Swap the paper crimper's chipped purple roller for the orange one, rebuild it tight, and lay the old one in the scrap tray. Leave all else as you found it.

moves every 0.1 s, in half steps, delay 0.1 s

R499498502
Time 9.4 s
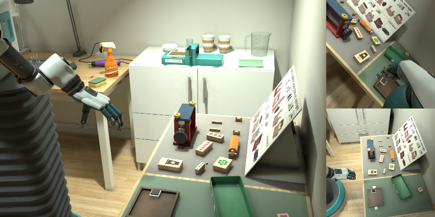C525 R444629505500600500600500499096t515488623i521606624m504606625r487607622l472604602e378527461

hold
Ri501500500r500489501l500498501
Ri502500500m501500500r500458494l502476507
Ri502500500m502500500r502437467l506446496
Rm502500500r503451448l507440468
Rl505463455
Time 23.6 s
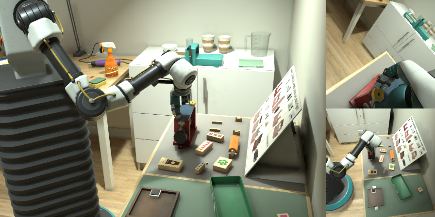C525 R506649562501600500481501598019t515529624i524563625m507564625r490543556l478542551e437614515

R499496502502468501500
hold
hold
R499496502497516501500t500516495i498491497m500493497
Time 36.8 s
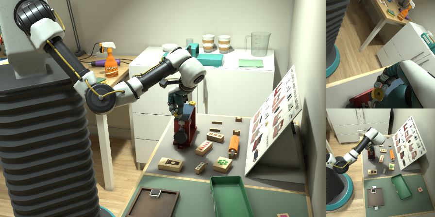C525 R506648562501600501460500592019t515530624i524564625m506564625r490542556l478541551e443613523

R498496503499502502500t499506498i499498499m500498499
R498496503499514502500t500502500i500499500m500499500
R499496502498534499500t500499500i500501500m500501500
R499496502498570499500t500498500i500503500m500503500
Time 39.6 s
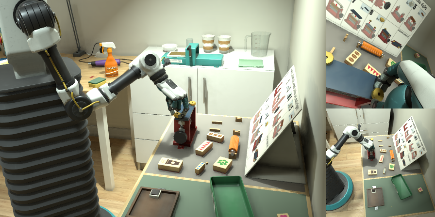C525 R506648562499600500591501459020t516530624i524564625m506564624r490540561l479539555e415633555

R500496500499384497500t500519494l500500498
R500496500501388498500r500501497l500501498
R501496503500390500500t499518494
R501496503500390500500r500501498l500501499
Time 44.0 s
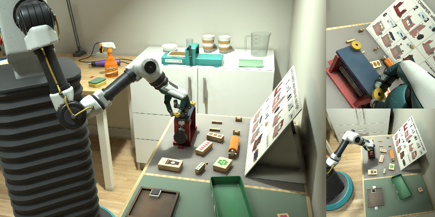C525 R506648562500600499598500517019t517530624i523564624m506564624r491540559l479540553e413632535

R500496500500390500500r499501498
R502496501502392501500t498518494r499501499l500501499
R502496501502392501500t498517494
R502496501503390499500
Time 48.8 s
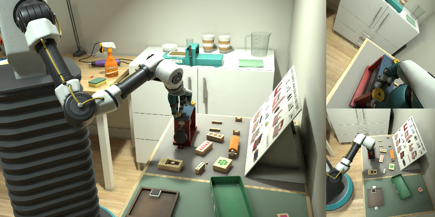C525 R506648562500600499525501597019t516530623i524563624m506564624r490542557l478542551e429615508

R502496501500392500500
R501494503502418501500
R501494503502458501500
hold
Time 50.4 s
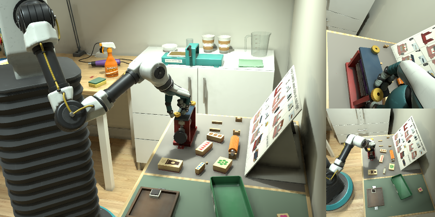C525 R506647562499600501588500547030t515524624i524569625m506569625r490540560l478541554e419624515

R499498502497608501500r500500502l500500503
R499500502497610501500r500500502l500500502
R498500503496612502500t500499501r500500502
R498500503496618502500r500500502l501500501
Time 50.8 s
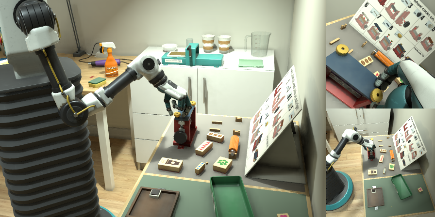C525 R506647562500600501596500473031t515524624i523570626m506570625r490541563l478540558e413633543

R498498503496618502500r500500502l501500501
R498498503497610501500t500506500i500494500m500495500r500500502l501499502
R498496503497584501500
R497496501499552502500t500502500i500499500m500499500
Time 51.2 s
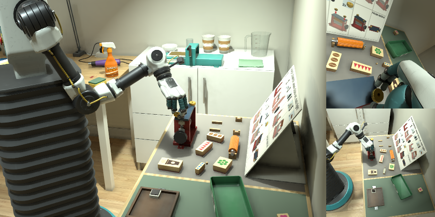C525 R506648562501600500549500413026t515526625i523567626m506567625r490541565l479539559e420630563

R497496501499524502500t501507498i500498499m500499499l500500499
R497496501499496502500t502514496i499495498m500496498r500500497l500500497
R496498502499454502500t502520494i499491497m500492497
R497498501500416500500t502520493r500500497l501500497
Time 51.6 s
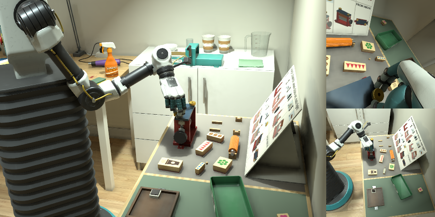C525 R506648562499600500540500408021t515529624i523564625m506565624r490541564l479539558e424628566

R497496498500394500500t502520494i499491498m499492498r500500497l501501497
R498496499500384500500
R498496499500382500500r500500497l500500498
R500496500501382498500t499518495i499493498m500495498r500500497l500500498
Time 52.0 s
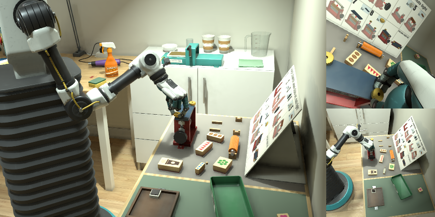C525 R506648562499600499591501459019t517529624i523563625m505563624r490540561l479540555e415632555

R500496500501384498500t497514496i499495498m501498499l500500498
R499496502501388498500t496510498i499497499m501500500r500501498l500501498
R499496502500392500500t496507498i500498499m501501500r500501498
R499498502502390501500t496506498l500501499
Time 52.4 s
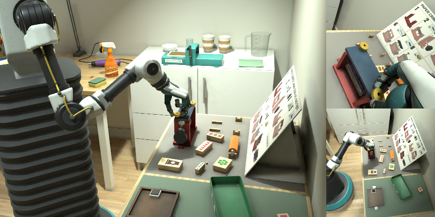C525 R506648562500600499593500537020t516529624i523564625m506564625r490541558l479540552e415630527

R501498503502392501500t497505498r499501499
R501496503502392501500t498507498i499496499m500498499r499502500l500501500
R501496503502392501500t500512496i499493498m500495498
R499496502502390501500t501518494i498490497m500493497r500501500
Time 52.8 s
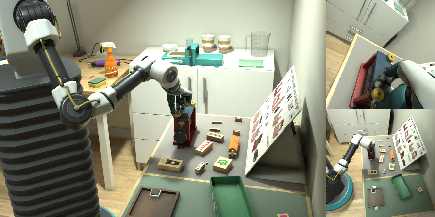C525 R506648562500600499542501591020t514529624i524564625m506564624r490542557l478541552e426617508

R499496502502388501500t501519494m500492497r500500499
R501496503502392501500i498490497l500500499
R498494503502418501500
R498494503502456501500
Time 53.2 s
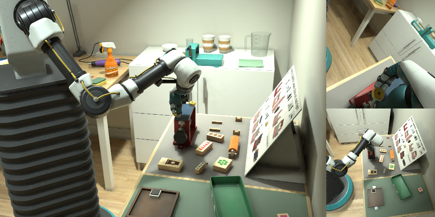C525 R506648562501600500470501595019t515530624i524564625m507564624r490543556l478542551e440614518

hold
hold
Rt500517495i499491498m499494498
Rt500510497i499494499m499497499
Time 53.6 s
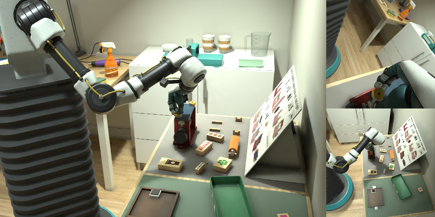C525 R506648562500600500460500591019t515530624i524564625m507564624r490543556l478542551e444613523

Rm500497499
R498496503500508500500t500505499i499497499m500498500
R498496503500524500500t500501500i500500499m501500500
R497496501498552499500t500499500i500502500m500502500
R498496499498586499500t500497500i500504500m500504500
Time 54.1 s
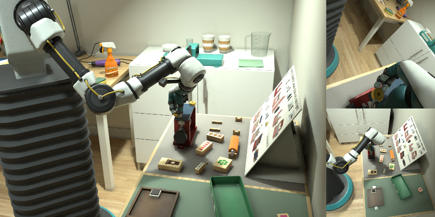C525 R506648562500600500466500594021t515528624i524564625m506564625r490543556l478542551e442614521

R497498501500606500500i500504500m500504500
R496496502501612498500i500502500m500502500
R496496502501610498500t500498500i500501500m500501500r500500503l501499503
R496496502501608498500i500501500m500501500r500499504l500499503
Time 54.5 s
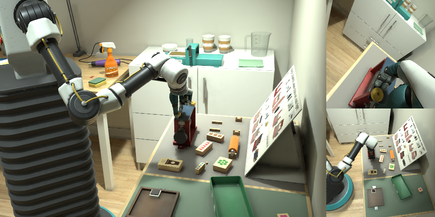C525 R506648562500600499532501595028t514526624i524568625m506568625r490543556l478542551e430615508

R498498503501608498500m500502500r500497504l501498506
R501498503498608499500t501499500r500499505l500499503
R502500501498608499500r500499505l500500503
R499498502498610499500i500501500r500500504l500500502
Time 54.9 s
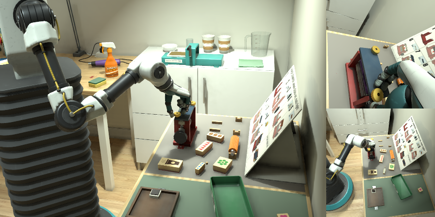C525 R506647562500600500588500548031t515524624i524569625m506570625r490540561l478540556e417626518

R497500501497610501500
R499498502497612501500r500500501l501500501
R499498502496616502500r500500501l501500501
R499498502496618502500
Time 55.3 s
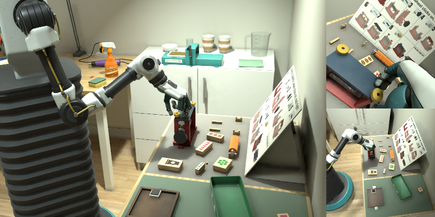C525 R506647562500600501596500473032t515524624i524570625m506570625r490540565l478540558e413633547

R498498503497618501500t500502500i500499500m500499500l500499501
R498498503497596501500t500504500i500496500m500496500
R497496501497568501500t500504500
R496496500499536502500t500504500i500496500m500496500
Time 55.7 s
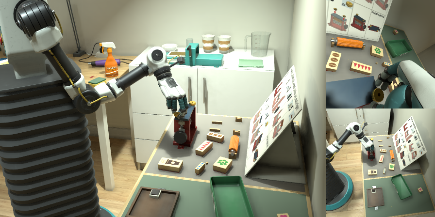C525 R506648562500600501550501413028t515526624i524569625m506569625r490540566l478539559e422629565

Rt500501500i500501500m500501500
R497498501500476500500t501507498i499499499m500499499r500500499l501500499
R497498501500436500500t501514496i499495499m500496498r500500497l501500497
R497496501500406500500t502520494i499492498m500492497
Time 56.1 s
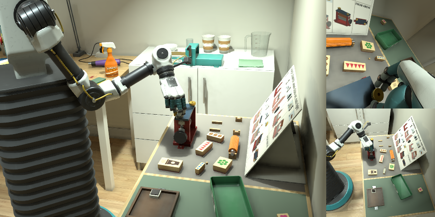C525 R506648562500600501541501409024t515528624i524567625m506566624r490540566l479539559e424628566

R498496499498390499500t501518494r500500497l501500497
R499496497498384499500t500518494i499493498m499491497r500500497l501501497
R499494497499382497500
R500494500501384498500t498518494i499493498m500492498r500500497l500500498
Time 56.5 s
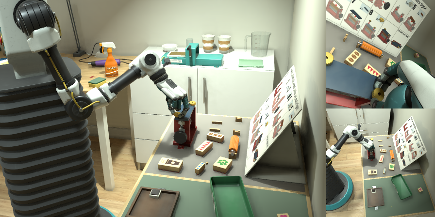C525 R506648562499600500591501458019t518531624i523564624m506565624r490540562l479539555e414633553

R500496500501386498500l500500498
R500496500501390498500r500501497
R500496500500390500500
R501496503502394501500l500501499
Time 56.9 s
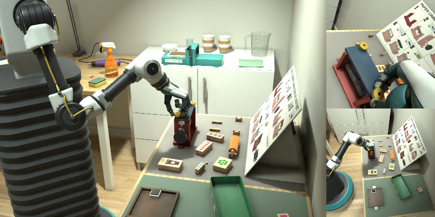C525 R506648562500600499593500536019t517530624i523564624m506564624r490540559l479540553e416628524

R501496503502398501500
R502494501503414499500r500501499l500501499
R502488501503452499500
R501486503
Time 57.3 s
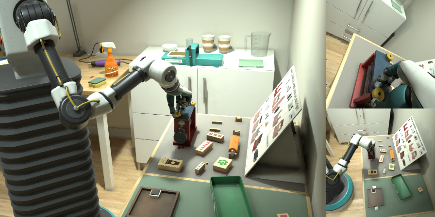C525 R506648562500600499549501587019t516531624i523564624m506565625r490541557l479541552e426616507

R501488503500498500500r499501499l500501499
hold
R499496502m499490496r499501499
hold
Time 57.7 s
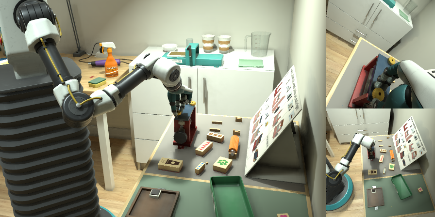C525 R506646562500600499543500590019t515531623i523564624m506565625r490542556l478542551e428615506

hold
R499484502500502500500
R497470501500508500500
R497464489500520500500
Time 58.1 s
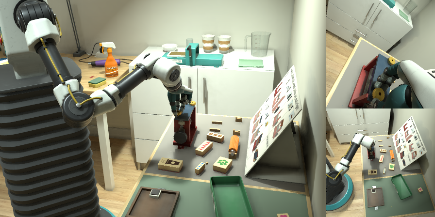C525 R506645562500600500543500590019t515531623i523564624m505565625r489542556l478542551e428615506

R494470474500532500500
R492480458500538500500
R488490449500538500500
R487498446500538500500
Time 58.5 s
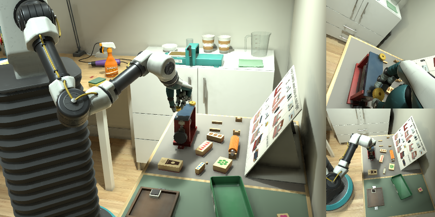C525 R505640557500600500560500580019t515531623i523564624m505565625r489542556l478542551e426608496

R489500447500540500500
R491506456500540500500t502517495r500501500
R492514463500538500500
R494524471500538500500
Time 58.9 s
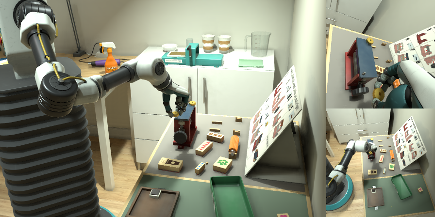C525 R503640546500600500579500561018t515531623i523564624m505565625r489543556l478542551e422589480

R495530476500540500500
R498538483500540500500
R499544490498538499500
R499552497498538499500
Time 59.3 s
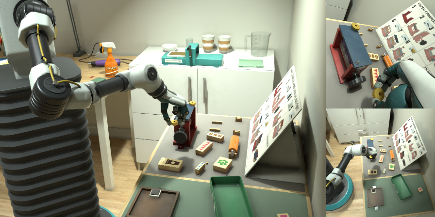C525 R502647540500600500593500537018t515531624i523564624m505565625r490543556l478542551e416594481

R499554502500538500500
R499558502500540500500
R499558502497540501500
R500558504497540501500
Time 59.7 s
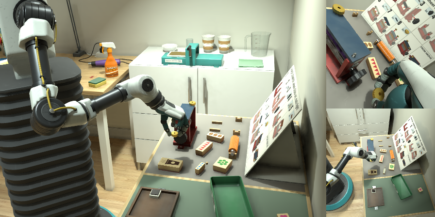C525 R502658539500600501599500510019t515531624i523564624m505565625r490543556l478542551e407617498

R500556504498538499500m501489495
R501552503500536500500
R499546502500532500500
R499528502498520499500
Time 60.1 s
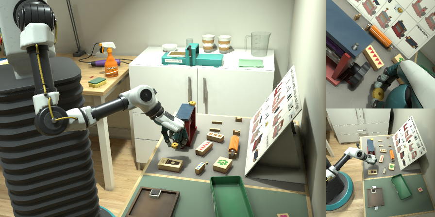C525 R502670540500600500599500483019t515531624i523564624m507565625r490543556l478542551e403628515

hold
hold
hold
R499506502
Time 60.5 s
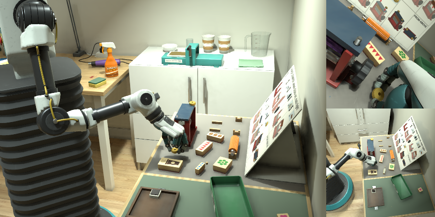C525 R502674540500600500597500474019t516531624i523564624m507565624r490543556l478542551e402630520

R499514502
R499518502
R501516503t501513496i499495499m499492497
Rt500504499i500498500m500497499
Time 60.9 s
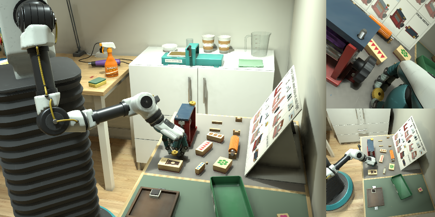C525 R502677539500600499597500475019t516531624i523564624m507565624r490543556l478542551e401630521

Rt500499500i500501500m500501500
R499496502t500497500i500503500m501503500
Rt500496500i500505500m500505500
Rt500493500i500508500m500506500r500498503l500498504
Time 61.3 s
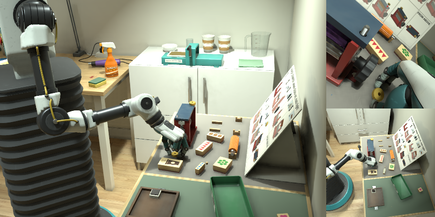C525 R502678540500600500597500475024t516528624i524566625m507567625r490543556l478542551e401630522

Ri500505500r500499503l500499503
Rm500502500r500498506l501498505
Rr500499504l501499503
hold
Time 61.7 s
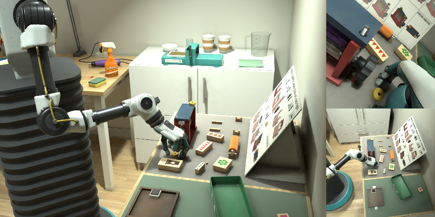C525 R502678540500600500597500475036t516522624i524572625m507572625r490541561l478540555e401630522

R501498503i500500501r500500502l500500502
Rr500500502
Rt499500500r500500502l500500502
Rr500500502
Rm500500501l501500502
hold
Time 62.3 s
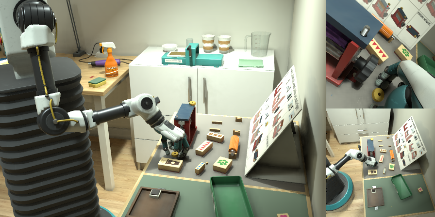C525 R502678540500600500597500475036t515521624i524572626m507573625r490541565l478539559e401631522

R499490502
R499478502
R499462502500504500500
R500448500500512500500
R502430501500520500500
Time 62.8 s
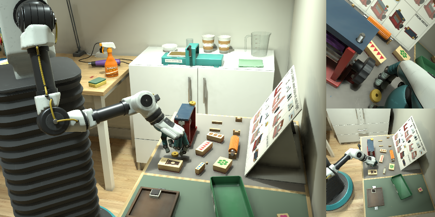C525 R502674540500600500596500474036t515521624i524572626m507573626r490541566l479539560e402630521

R501410503500528500500
R501398505500534500500
R503396511499538502500
R508406523499538502500t500498501i500502500m500501500
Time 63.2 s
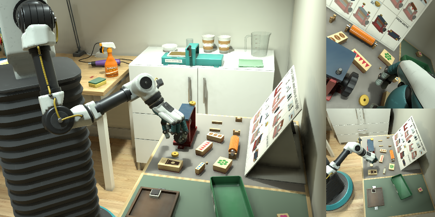C525 R502658540501600500590499457036t515521624i524572626m507572626r490541566l479539560e407630522

R515424539499538502500
R522446554500538500500t500499500
R529464573500540500500
R534478589499540502500
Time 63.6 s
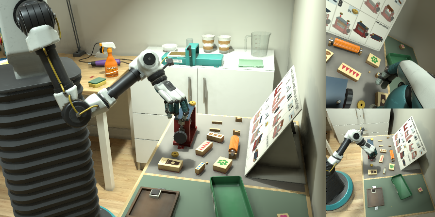C525 R505642546500600500575500434039t515520625i524574626m507573626r490541566l479539560e418631541

R538488598499536502500
R540494602500536500500
R540498602500536500500
R537498600500536500500
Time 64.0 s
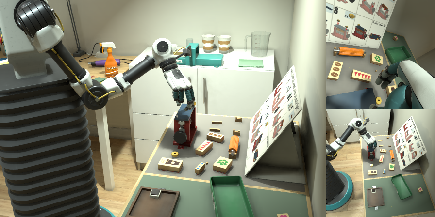C525 R513640565500600500555500416039t515520624i524574626m507573626r490541566l479539560e429625568

R536496597500536500500
R531502583501532498500
R521512559501526498500
R510516531500518500500
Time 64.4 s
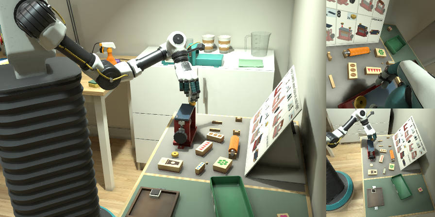C525 R521640585500600500532500405039t515520624i524574626m507573626r490541566l479539560e440612584

hold
hold
hold
hold
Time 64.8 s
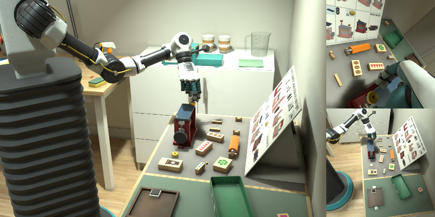C525 R523643588499600500524500403039t515520624i524574626m507573626r490541566l479539560e443608586

R496508502500514500500
R496520502500528500500
R499526502500534500500
R497524501501532498500
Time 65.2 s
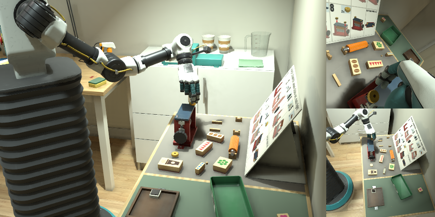C525 R523645589499600500515500401039t515520624i524574626m507573626r490541566l479539560e444607587

R497512501501522498500
R496502500
hold
Rt500506500i500494500m500494500
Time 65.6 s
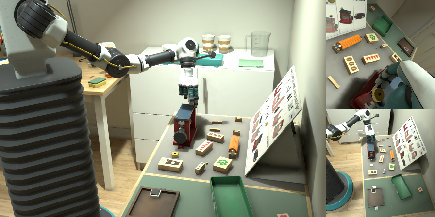C525 R523648589500600500499500400039t515520624i524574626m507573626r490541566l479539560e447603587

Rt500511500
Rt500505500i500494500m500494500
Rt500504500i500494500m500494500
Rt501502499i500498499m499498499
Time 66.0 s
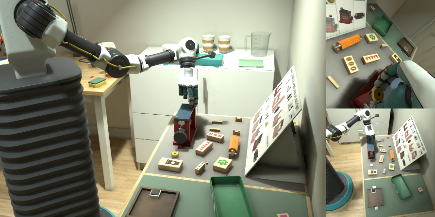C525 R523649589500600500499500400025t515528624i524568626m507568626r490541566l479539560e447603587

Rt501512497i499494498m499494497r500500499l500500498
Rt502520494i499491497m499491496r500500497
Rt501516495i499493498m500493497l501500497
Rt502517494i499492498m500492497r500500497
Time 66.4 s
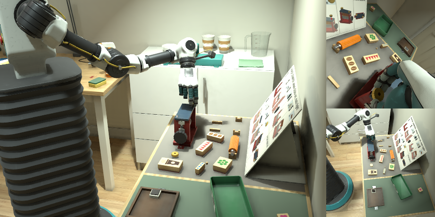C525 R523649589500600500500500400019t515530624i524564625m506564625r490541564l479539558e447603587

Rt502518494r500500497l501501498
Rl500500498
Ri498492497m500491497r500500497l500500498
Rt502519494i498491497l500500498
Rr500501497l500501498
Rl500501498
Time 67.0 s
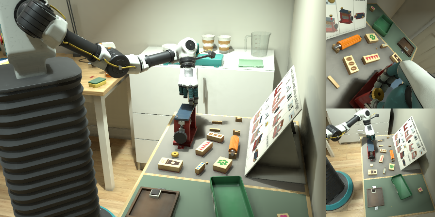C525 R523649589500600500500500400019t515530624i523563625m506564625r490541559l479540554e447603587

Rr500501498l500501498
R496494500
hold
Rr500501499l500501499
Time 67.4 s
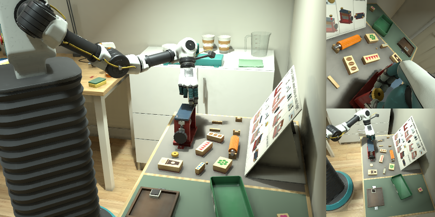C525 R523649589500600501500501400019t515530624i523563625m506564625r490542557l478541551e447604587

Rt502522492i499490497m500491496
Rt502524491i499489497m500490496r500501499
Rt502525491
R497494498500478500500t502524491
R497494498500440500500t502522492i498490496
R496496500500408500500t502521493i498492497m499491497
